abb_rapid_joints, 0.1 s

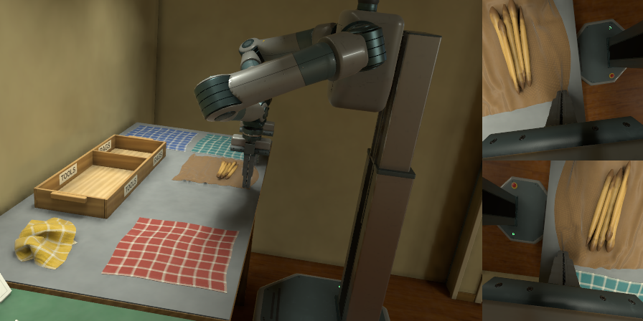R joints 75 31 -120 130 53 -71 19, 362 -130 13, 0 0 -100, 100 -1 0, 2. L joints 69 29 -114 129 54 -77 17, 360 104 13, 0 0 -100, -100 1 0, 2. Torso joints 801. Base. Camera 254 1526 604, 9 -94 -34, -99 -13 10
T_ROB_R: MoveAbsJ [74.6,30.9,-120.4,129.8,53.3,-71.3,19.1], vmax, fine, tool0;
T_ROB_R: g_MoveTo 2.0;
T_ROB_L: MoveAbsJ [69.4,29.0,-113.6,128.5,54.0,-77.1,17.2], vmax, fine, tool0;
T_ROB_L: g_MoveTo 2.0;
Set_torso [801.0];
Set_base [0.0,0.0,0.0];

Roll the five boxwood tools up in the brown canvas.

T_ROB_R: MoveAbsJ [74.7,31.0,-120.3,129.4,53.4,-71.1,18.8], vmax, fine, tool0;
T_ROB_R: g_MoveTo 3.4;
T_ROB_L: MoveAbsJ [69.6,29.1,-113.5,128.1,54.2,-76.7,16.6], vmax, fine, tool0;
T_ROB_L: g_MoveTo 3.6;
